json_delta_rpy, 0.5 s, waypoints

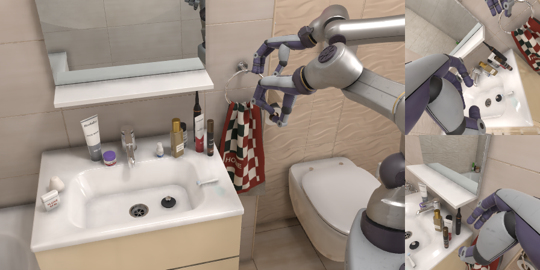R 432 -387 1158, 36 33 -87, 81 -58 11, 45, tips 17 19 137, 25 81 138, 5 81 138, -15 82 134. L 401 -127 1164, 29 9 -95, -74 66 -17, 16, tips 17 -24 116, 25 -75 114, 5 -37 99, -11 -31 89. Camera 356 778 1735, 18 -80 -57, -98 -22 -1

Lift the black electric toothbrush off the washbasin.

{"right": {"position": {"x": 52.8, "y": -7.7, "z": -65.9}, "rotation": {"roll": 17.6, "pitch": -12.0, "yaw": -9.4}, "grip": 0.24, "thumb": {"thumb_x": 1.2, "thumb_y": 17.2, "thumb_z": -3.1}, "index": {"index_x": -0.5, "index_y": -10.8, "index_z": -2.1}, "middle": {"middle_x": 0.0, "middle_y": -6.7, "middle_z": -1.9}, "ring": {"ring_x": -0.2, "ring_y": -2.8, "ring_z": 0.0}}, "left": {"position": {"x": 59.2, "y": -87.6, "z": -58.3}, "rotation": {"roll": 6.2, "pitch": -12.5, "yaw": -10.7}, "grip": 0.08, "thumb": {"thumb_x": 0.0, "thumb_y": -5.2, "thumb_z": -3.2}, "index": {"index_x": -0.2, "index_y": 1.5, "index_z": -0.4}, "middle": {"middle_x": 0.0, "middle_y": 0.1, "middle_z": -0.1}, "ring": {"ring_x": 0.0, "ring_y": 0.2, "ring_z": -1.2}}}
